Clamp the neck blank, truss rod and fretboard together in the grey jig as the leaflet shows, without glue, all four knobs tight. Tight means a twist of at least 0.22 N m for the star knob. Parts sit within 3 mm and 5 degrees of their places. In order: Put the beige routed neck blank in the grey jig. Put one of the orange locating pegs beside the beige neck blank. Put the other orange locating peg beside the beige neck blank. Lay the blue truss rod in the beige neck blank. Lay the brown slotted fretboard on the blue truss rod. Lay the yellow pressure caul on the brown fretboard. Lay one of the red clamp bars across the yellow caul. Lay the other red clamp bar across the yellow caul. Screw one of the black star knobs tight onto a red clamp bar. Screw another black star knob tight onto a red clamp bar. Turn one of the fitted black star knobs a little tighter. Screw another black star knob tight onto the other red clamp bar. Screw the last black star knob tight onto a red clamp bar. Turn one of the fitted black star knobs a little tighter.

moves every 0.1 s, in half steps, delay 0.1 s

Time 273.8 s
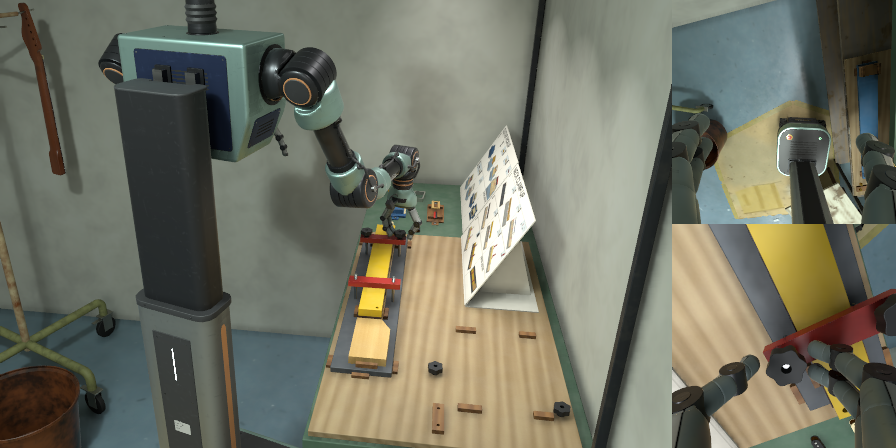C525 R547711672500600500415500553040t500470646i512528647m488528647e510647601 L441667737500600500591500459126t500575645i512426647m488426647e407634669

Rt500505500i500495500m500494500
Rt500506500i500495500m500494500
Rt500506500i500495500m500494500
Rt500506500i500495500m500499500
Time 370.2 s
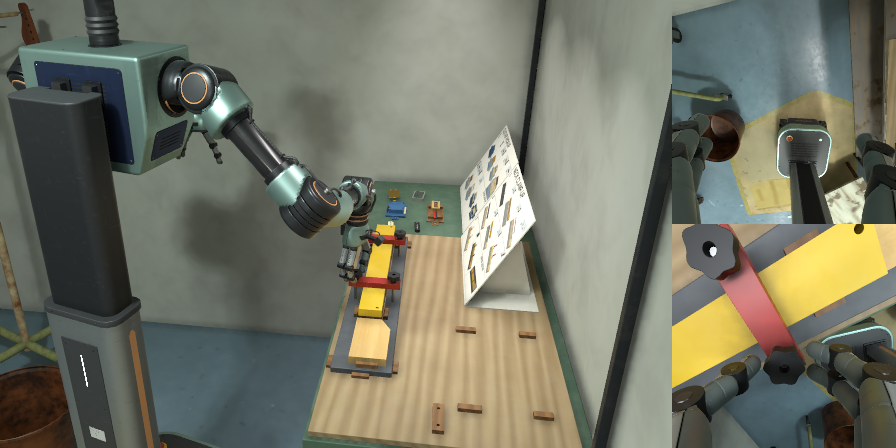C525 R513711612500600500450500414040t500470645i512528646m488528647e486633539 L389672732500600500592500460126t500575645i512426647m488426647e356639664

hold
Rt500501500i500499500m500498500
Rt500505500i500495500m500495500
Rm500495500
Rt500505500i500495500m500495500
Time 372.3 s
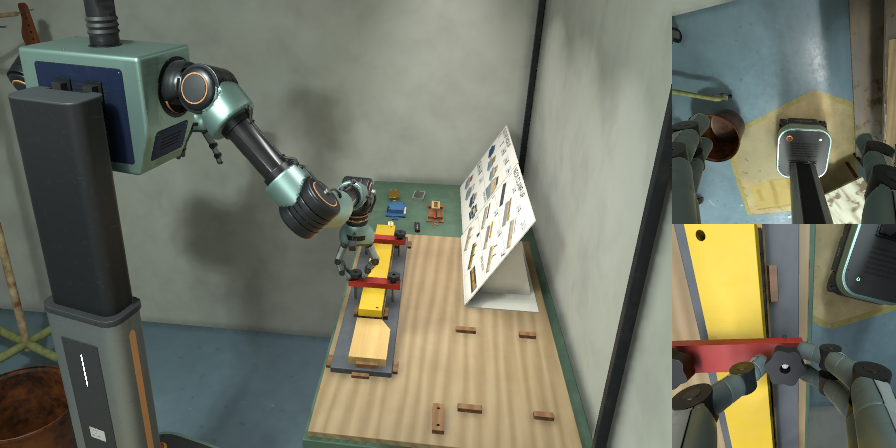C525 R513711612500600500403500523024t500478645i512520646m488520646e486634539 L389672732500600500592500460126t500575645i512426647m488426647e356639664

R496498498500614500500
R496500498500614500500
R496500498500614500500
R496498498500612500500
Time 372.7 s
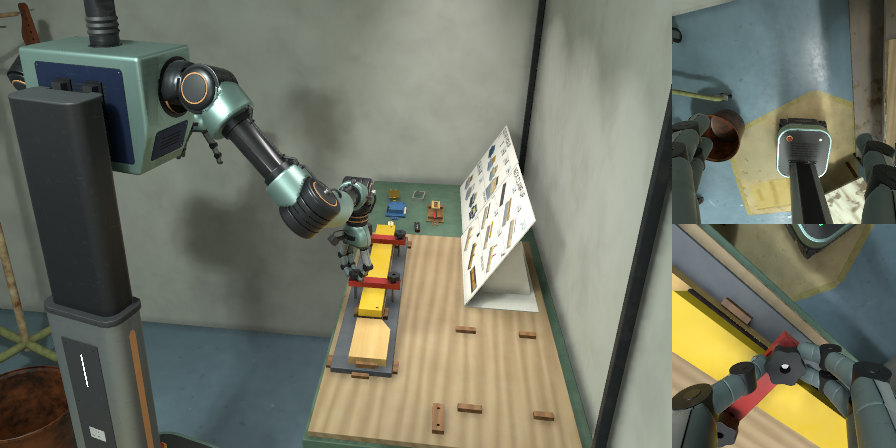C525 R513711612500600500460500592024t500478645i512520646m488520646e486633539 L389672732500600500592500460126t500575645i512426647m488426647e356639664

R497498500500612500500
R497500500499610498500
R497500500499614498500
R497498500500614500500
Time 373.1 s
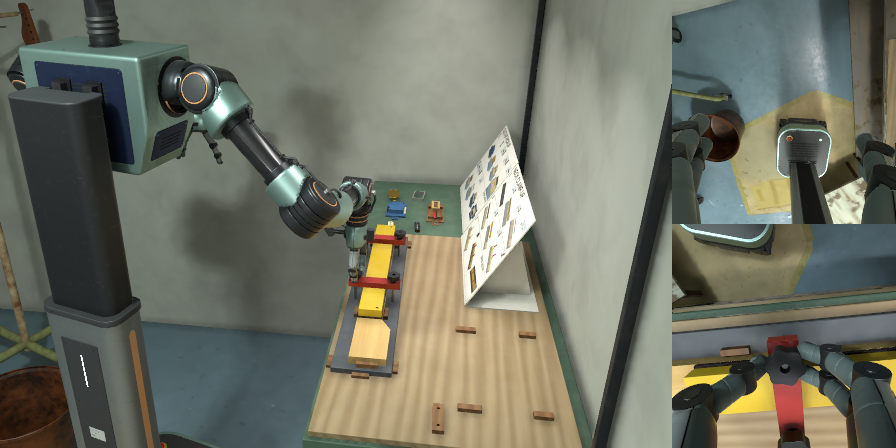C525 R512711612500600500529500596024t500478645i512520646m488520646e486634539 L389672732500600500592500460126t500575645i512426647m488426647e356639664

R499498498500612500500
R499500498500614500500
R497500500500614500500
R499498498500612500500
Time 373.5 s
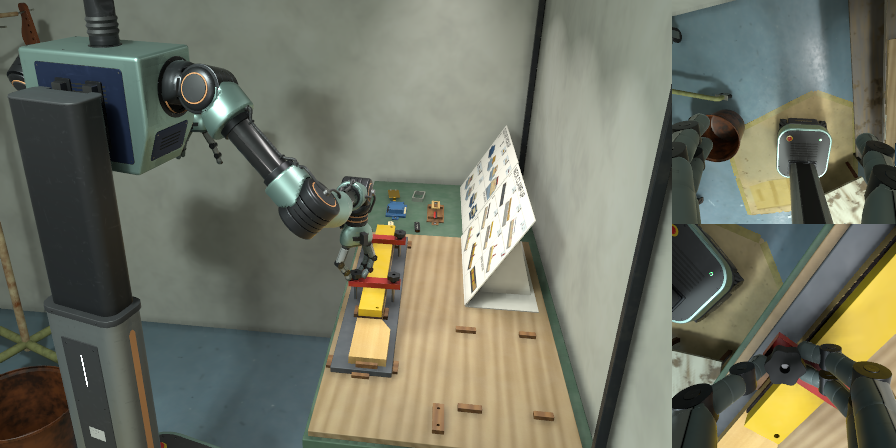C525 R512711612500600500594500534024t500478645i512520646m488520646e486634539 L389672732500600500592500460126t500575645i512426647m488426647e356639664

R499498498500612500500
R499500498500604500500
R499500498500588500500
R499498498500556500500
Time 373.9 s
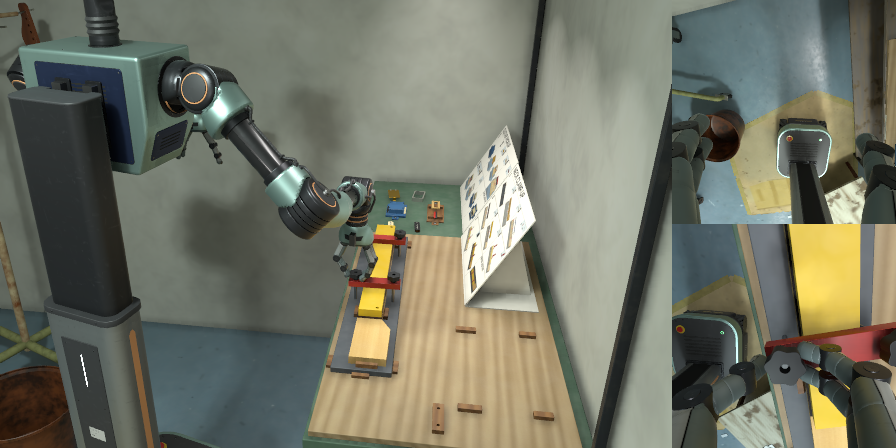C525 R512711612500600500591500459024t500478645i512520646m488520646e486634539 L389672732500600500592500460126t500575645i512426647m488426647e356639664

R499498498500524500500
hold
hold
R497500497502544499500
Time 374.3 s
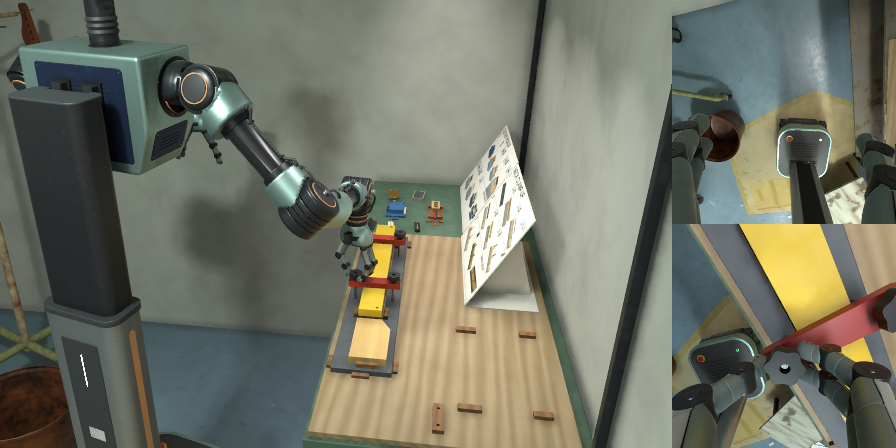C525 R512711612500600500583500444024t500478645i512519646m488520646e486634540 L389672732500600500592500460126t500575645i512426647m488426647e356639664

R499500498500580500500
R499500498500562500500
hold
hold
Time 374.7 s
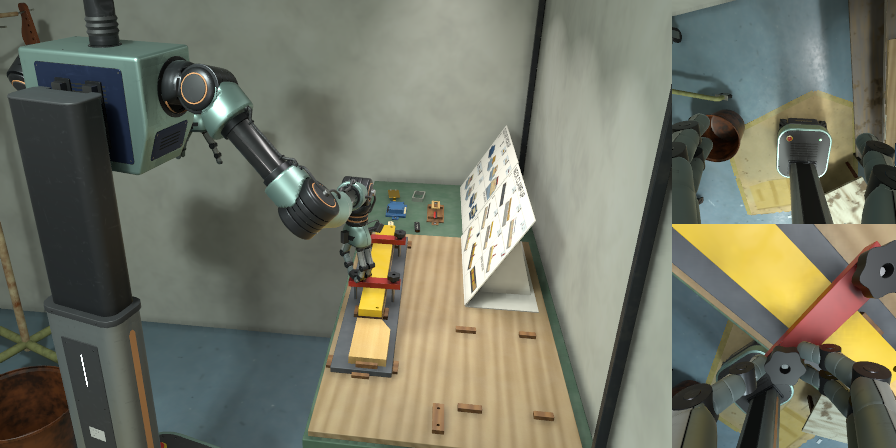C525 R513711612500600500556500417024t500478645i512519646m488520646e486634540 L389672732500600500592500460126t500575645i512426647m488426647e356639664

hold
R499500498500544500500
R499500498500580500500
R499500498500564500500
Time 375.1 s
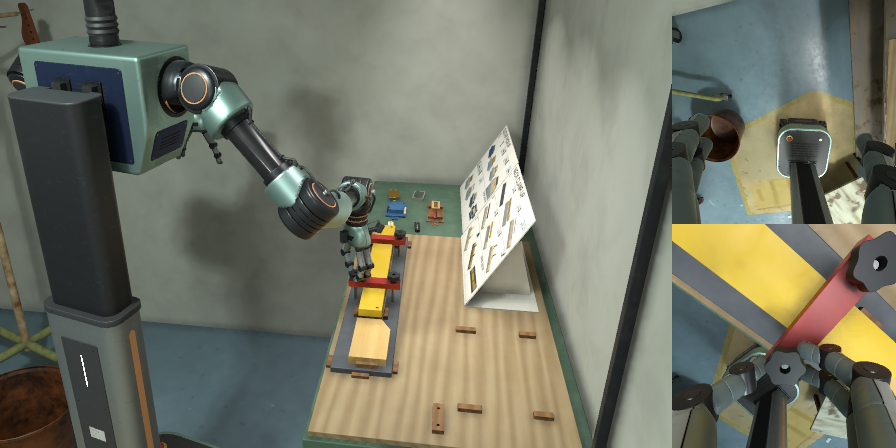C525 R513711612500600500539500408024t500478645i512519646m488520646e486634540 L389672732500600500592500460126t500575645i512426647m488426647e356639664

hold
hold
hold
R496494498t500515495i500489497m500488496
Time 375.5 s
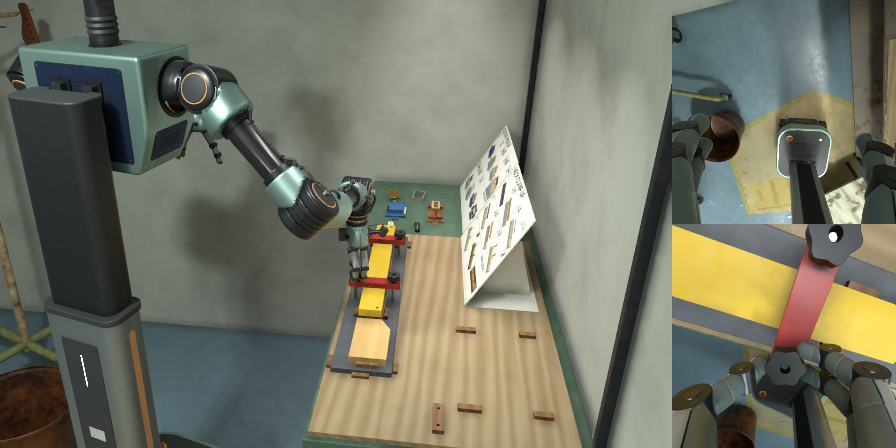C525 R513711612500600500521500402025t500478645i512519646m488520646e486634540 L389672732500600500592500460126t500575645i512426647m488426647e356639664

R496488498t500499500i500499500m500499500
R499484498t500499500i500501500m500501500
R499478498502496499500t500498500i500503500m500503500
R502476499502456499500t500498499i500503499m500504499
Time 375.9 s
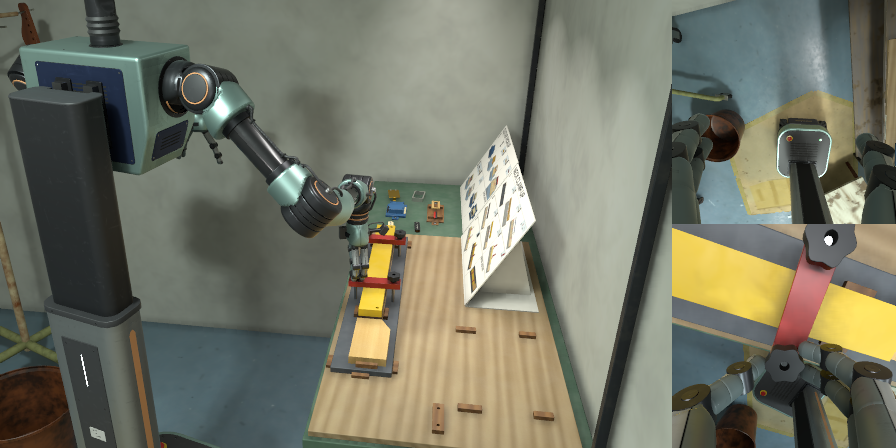C525 R513709612500600500521500402029t500475646i512521647m488522647e487633539 L389672732500600500592500460126t500575645i512426647m488426647e356639664

R506478498500414500500t500494500i500508500m500508500
R513484497498396501500t500495500
R519490495500390500500m500504500
R526494494500390500500i500503500
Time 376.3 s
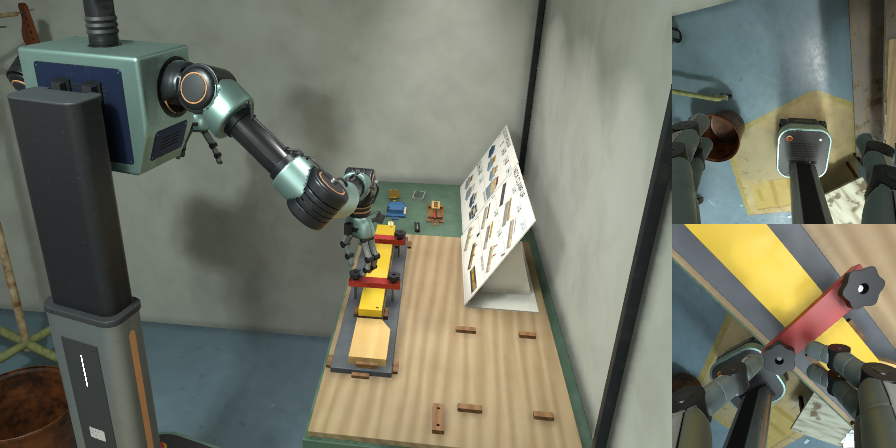C525 R516705612500600500580500440042t500470645i512528647m488529647e491627538 L389672732500600500592500460126t500575645i512426647m488426647e356639664

R529498492500392500500t500499500
R531498493500392500500
R532500492500394500500
R535500492500392500500
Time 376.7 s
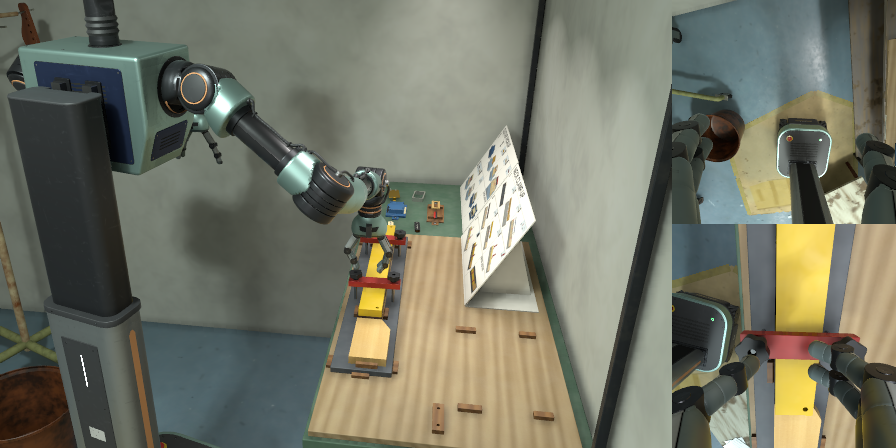C525 R523704610500600500599500512043t500469645i512530647m488529647e494625539 L389671732500600500592500460126t500575645i512426647m488426647e356639664

R533500494500392500500
R532500495502392499500
R532500492502392499500
R532502492500392500500
